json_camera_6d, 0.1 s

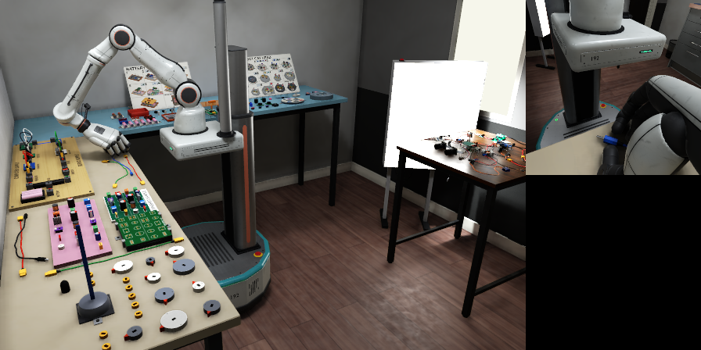R -671 -106 1998, 18 63 75, 96 7 -28, 9, tips 25 45 154, 25 89 157, 8 62 105, -14 57 94, -30 55 85. Base. Camera 1516, -2 -92 -39
{"arm": {"position": [-0.671, -0.106, 1.998], "rotation": [0.234, -0.770, 0.594, 0.956, 0.071, -0.285], "gripper": 0.009, "thumb": [0.025, 0.045, 0.154], "index": [0.025, 0.089, 0.157], "middle": [0.008, 0.062, 0.105], "ring": [-0.014, 0.057, 0.094], "little": [-0.030, 0.055, 0.085]}, "base": [0.000, 0.000, 0.000]}

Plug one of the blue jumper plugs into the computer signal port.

{"arm": {"position": [-0.671, -0.106, 1.998], "rotation": [0.234, -0.770, 0.594, 0.956, 0.070, -0.285], "gripper": 0.000, "thumb": [0.024, 0.051, 0.154], "index": [0.025, 0.083, 0.156], "middle": [0.008, 0.062, 0.105], "ring": [-0.014, 0.057, 0.094], "little": [-0.030, 0.055, 0.085]}, "base": [0.000, 0.000, 0.000]}
